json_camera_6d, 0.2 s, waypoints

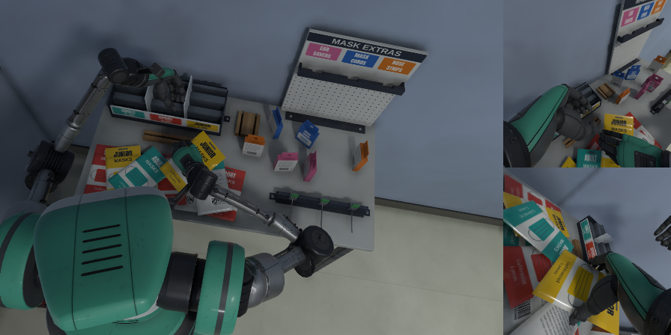R -192 -8 1229, 4 10 99, -64 -76 10, 96, tips 15 -15 122, 21 106 124, 4 105 125, -12 105 121, -28 101 104. L -203 -178 1096, 28 66 70, -38 75 -55, 21, tips 15 -29 124, 21 -65 126, 4 -65 125, -12 -65 122, -27 -67 109. Base. Camera 2043, 13 -40 -91
{"right": {"position": [-0.192, -0.008, 1.229], "rotation": [-0.767, 0.641, -0.031, -0.640, -0.761, 0.100], "gripper": 0.096, "thumb": [0.015, -0.015, 0.122], "index": [0.021, 0.106, 0.124], "middle": [0.004, 0.105, 0.125], "ring": [-0.012, 0.105, 0.121], "little": [-0.028, 0.101, 0.104]}, "left": {"position": [-0.203, -0.178, 1.096], "rotation": [0.880, 0.113, -0.461, -0.381, 0.747, -0.545], "gripper": 0.021, "thumb": [0.015, -0.029, 0.124], "index": [0.021, -0.065, 0.126], "middle": [0.004, -0.065, 0.125], "ring": [-0.012, -0.065, 0.122], "little": [-0.027, -0.067, 0.109]}, "base": [0.000, 0.000, 0.000]}

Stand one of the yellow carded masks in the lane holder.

{"right": {"position": [-0.209, -0.033, 1.217], "rotation": [-0.638, 0.743, 0.202, -0.756, -0.655, 0.019], "gripper": 0.091, "thumb": [0.014, 0.009, 0.127], "index": [0.021, 0.094, 0.128], "middle": [0.004, 0.100, 0.126], "ring": [-0.013, 0.101, 0.122], "little": [-0.027, 0.101, 0.104]}, "left": {"position": [-0.203, -0.178, 1.096], "rotation": [0.880, 0.113, -0.461, -0.381, 0.747, -0.545], "gripper": 0.023, "thumb": [0.015, -0.029, 0.124], "index": [0.021, -0.064, 0.126], "middle": [0.004, -0.065, 0.125], "ring": [-0.012, -0.065, 0.122], "little": [-0.027, -0.068, 0.109]}, "base": [0.000, 0.000, 0.000]}
